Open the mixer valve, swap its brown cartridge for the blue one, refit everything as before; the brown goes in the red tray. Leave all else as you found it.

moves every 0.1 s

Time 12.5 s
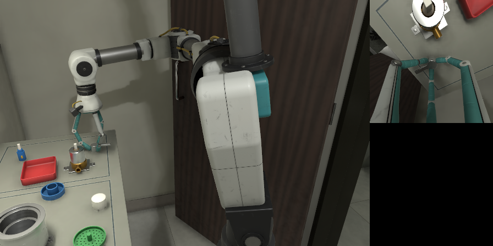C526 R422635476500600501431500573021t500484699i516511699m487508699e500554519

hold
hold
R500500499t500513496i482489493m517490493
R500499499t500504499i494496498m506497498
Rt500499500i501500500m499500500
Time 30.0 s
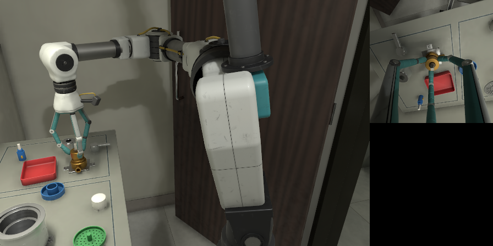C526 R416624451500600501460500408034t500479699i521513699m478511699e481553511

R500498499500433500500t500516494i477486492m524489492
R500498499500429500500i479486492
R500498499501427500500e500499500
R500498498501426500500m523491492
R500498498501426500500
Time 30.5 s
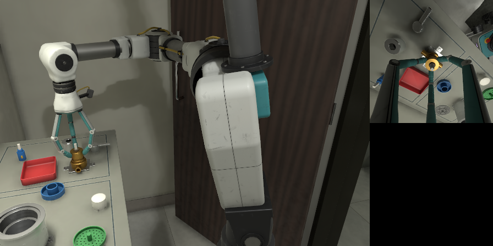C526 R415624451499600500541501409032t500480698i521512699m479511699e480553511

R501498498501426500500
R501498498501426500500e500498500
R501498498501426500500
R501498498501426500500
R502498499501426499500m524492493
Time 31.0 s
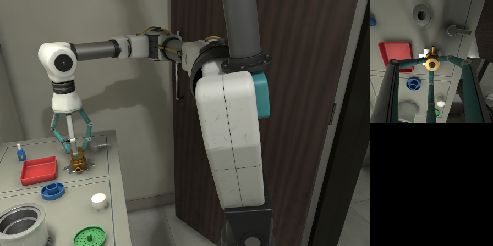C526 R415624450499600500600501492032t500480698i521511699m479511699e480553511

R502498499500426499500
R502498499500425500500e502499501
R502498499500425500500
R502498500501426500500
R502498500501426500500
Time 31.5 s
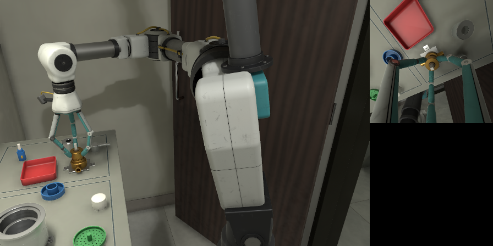C526 R415624450500600500562500579032t500479698i521510699m480512699e480553511

R502498500501426500500i478489493m523492493
R502498500500426500500e502498501
R502498500500426500500
R501498501500426500500
R501498501500426500500
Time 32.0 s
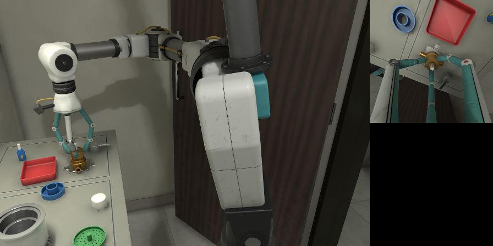C526 R416624450500600500470500595032t500479698i522511699m480512699e480552511

R501498501500426500500
R501498501501426500500e502498501
R501498501501426500500
R501498500501426500500
R500498500500426500500
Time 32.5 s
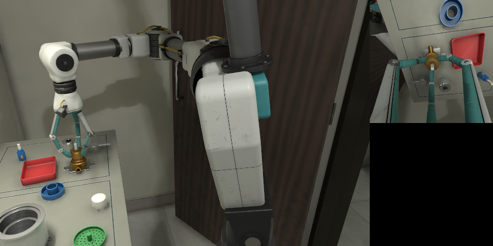C526 R416624450500600501404499528032t500480698i522511699m481512699e480552511

R500498500500428500500t500511497i482492495m517494495
R500498500500436500500t500504499i494497498m506498498
R500498500500447500500t500499500i501500500m499500500e501498500
R500498499501465500500t500499500i501500500m499501500
Rt500498500i501501500m499501500
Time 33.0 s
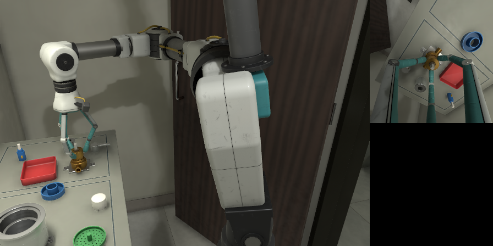C526 R416623450499600500410500457036t500478699i524512700m479513699e481552512

Rt500498500i502501500m498502500
R501499499500497500500t500494500i504502500m496502500
Ri503502500
Rt500495501i501502500
hold
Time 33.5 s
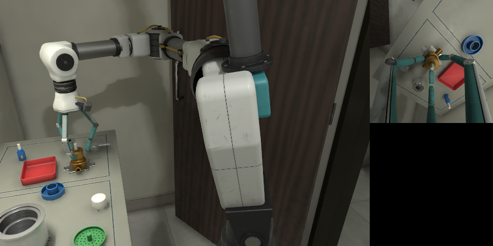C526 R416623450499600500412500453046t500471699i527515700m475515699e481551511

R501498499500501500500m499500500
R501498499500508500500
R501498499500518500500
R501499498500536500500
R501499498500553500500
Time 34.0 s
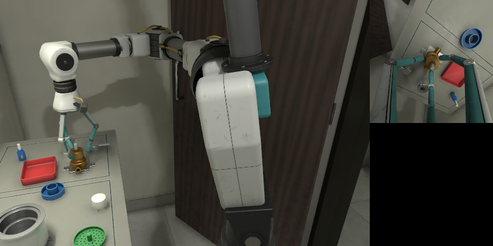C526 R416623450499600500404500474047t500470700i526515700m474515699e481552511

R501499498500566500500
R501499498500572500500e501500501
R501499498500574500500
R500498498500575501500
R500498498500575501500
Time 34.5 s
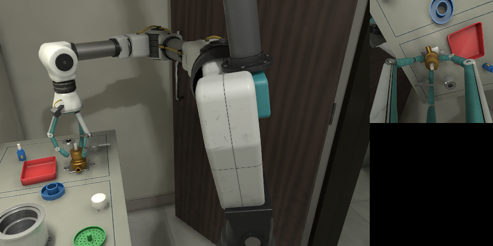C526 R416623450500600501422499562047t500470700i526515700m474515699e480552511

R500498499500576501500
R500499499499576500500e502501501
R500499499499576500500
R500499499500575500500
R500499499500575500500
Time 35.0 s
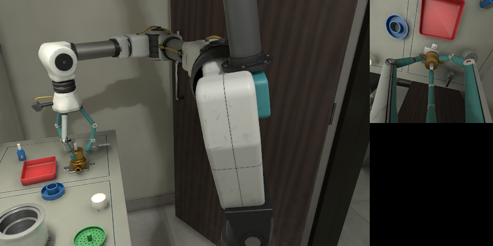C526 R416623450500600500510500600047t500470700i526515700m474515699e480552511

R500499499500575501500
R500499499500576501500e502500501
R500498499500576501500
R500498500500576500500
R500498500500575500500
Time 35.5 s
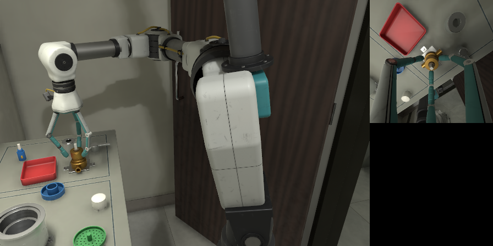C526 R415623450500600500589500546047t500470700i526515700m474515699e480552511

R501499500500575500500e501500501
R501499500500575500500
R501499500500576500500
R501498500500576500500
R501499500500576500500
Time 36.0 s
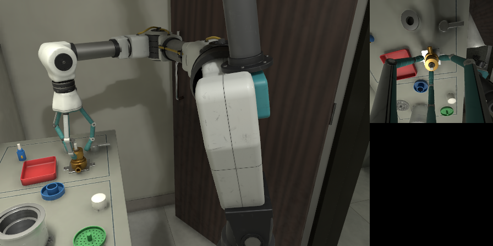C526 R415623450500600500591500460047t500470700i526515700m474515699e480553511

R501499499500575501500e502500501
R501499499500575501500
R502498499500575501500
R502498499500576500500
R502499499500576500500
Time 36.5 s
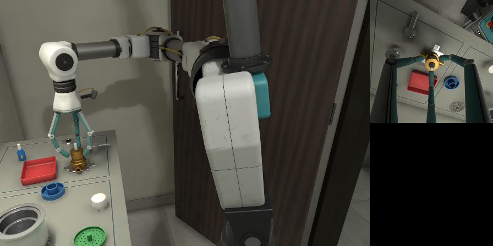C526 R415623451499600501516501401047t500470700i526515700m474515699e480553511

R501499499500574500500t500503500i497499500m502499500e502500501
R501499499500563500500t500505500i495498500m504498500
R501499499500549500500t500505500i495497500m504498500
R501499499500531500500t500505500i495497500m504498500
R501499499500515500500t500505500i499499500m504498500
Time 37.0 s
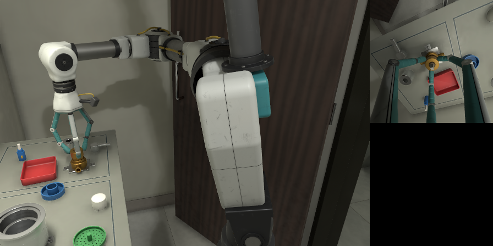C526 R416623451500600501440501420037t500477700i522512700m478513699e480553511

R501498499500496501500t500505500m504498500
R501498499500478501500t500505500m499500500
R501497499500458500500t500505498i490495497m507495498
R500497499500443500500t500510496i484491495m515492495
R499497499500433500500t500511496i483490494m518491494e500498500
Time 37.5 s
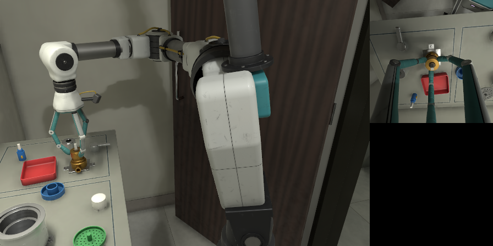C526 R416623451500600500476500403033t500480699i521512700m478512699e481553511

R500496499500429500500t500512496i483490494m519491494
R500496499501427500500t500513496i481489493m520491493
R500496498501426500500t500515495i479488492m523490492
R500496498501426500500i479487492
R501496498501426500500e500498500
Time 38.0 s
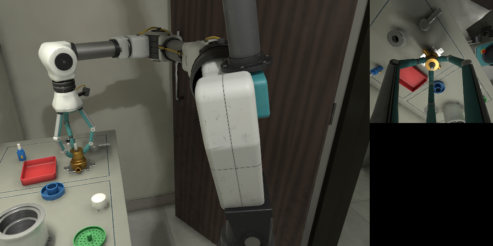C526 R415623451500600500566501425032t500480699i521511699m479512699e480553511

R501496498500426500500e499497499
R501496498500426500500
R501496498500426500500
R502496498501426500500
R502496498501426500500
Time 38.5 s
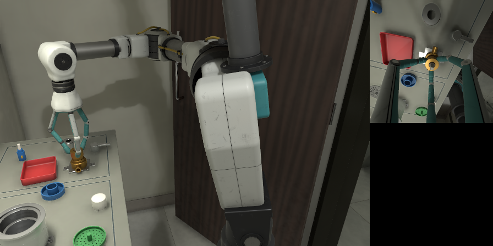C526 R415623450500600500600500502032t500480699i521511699m479512699e480553511

R502496498501426500500e500498500
R502496499501426500500e502497501
R502496499500426500500
R503496499500425500500i479489493m524491492
R503496500500426500500
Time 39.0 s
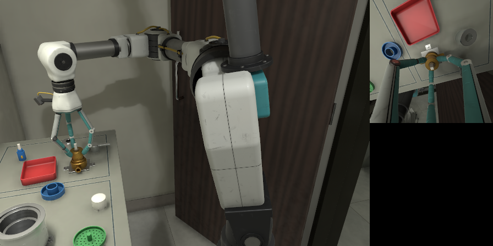C526 R415623450500600500546500589032t500480699i521510699m479512699e480552511

R502496500501426500500
R502496500501426500500e501498501
R502496500501426500500i477490492m522490492e501497501
R502496501501426500500e502497501
R501496501500426500500e502499501
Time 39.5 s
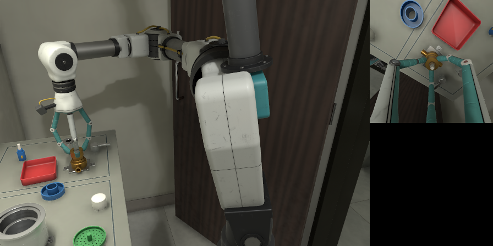C526 R416623450500600500461499592032t500480699i521511699m480512699e480552511

R501496501500426500500e504499502
R501496501500426500500
R501496501501426500500
R501496501501426500500
R500496501501427500500
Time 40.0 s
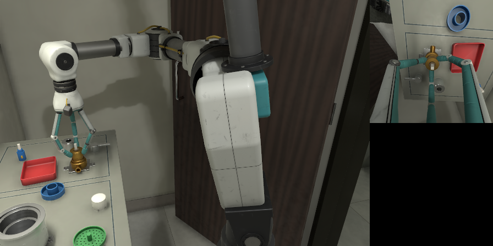C526 R416623450500600500400500510032t500480699i521511699m480512699e481552511

R500496500500436500500
R500496500500447500500
R500496500500465500500
hold
hold
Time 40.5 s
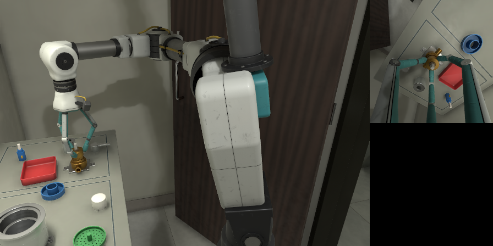C526 R416623450500600500411500455032t500480699i522511700m480512699e481552512

hold
Ri476491492
hold
Rt500511497i482493494m517492494
R501497499t500504499i494497498m506497498
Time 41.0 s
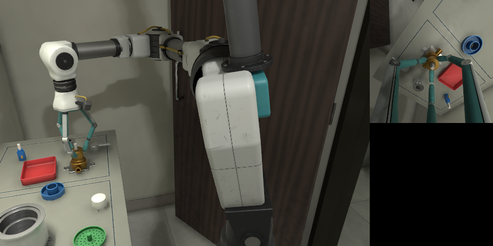C526 R416623450500600500412500453033t500480699i522511700m480512699e481552512

Rt500499500i501500500m499500500
R501498498t500499500m499501500e500497500
R501498498501502500500t500498500i501501500m498501500
R501499498500508500500t500498500i501501500m498501500
R501500498500518500500t500494500i504503500m496503500
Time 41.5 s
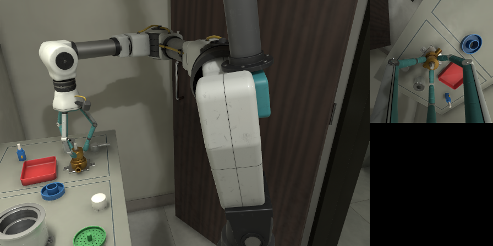C526 R416623450500600500410500457039t500476699i524512700m477514700e481551511

R501500499500535500500t500494500i503503500m497502500
R501500499500552500500t500495500
R501500498500564500500i500501500m499500500
R501499498500570500500e500500500
R501499498500573500500
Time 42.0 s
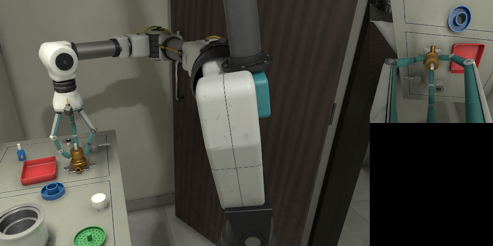C526 R416623450500600500404500526047t500470699i527515700m474515700e480552511

R500499498500574501500
R500499498500574501500
R500499498500574501500
R500498499500574500500e501500501
R500498499500574500500
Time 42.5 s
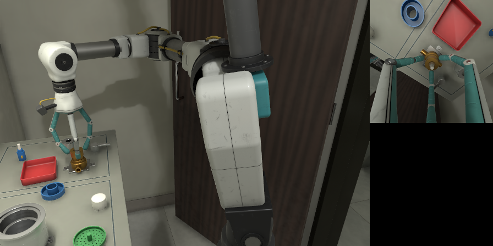C526 R416623450500600501468499595047t500470699i527515700m474515700e480552511

R500498499500574501500
R500499499500574501500
R500499499500574501500
R500499499500574500500e501500501
R500499499500574500500
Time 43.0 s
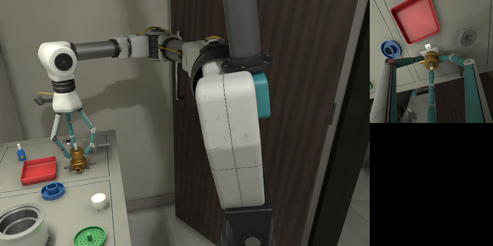C526 R415623450500600501560500580047t500470699i527515700m474515700e480553511

R500498499500574501500
R500498500500574501500
R500498500500574501500
R501499500500574500500e502500501
R501499500500574500500
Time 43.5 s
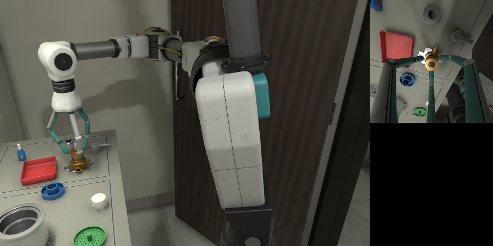C526 R415623450500600501600500495047t500470699i527515700m474515700e480553511

R501498500500574500500
R501498500500574501500
R501499500500574501500
R501499500500574501500e503500502
R502499499500574500500
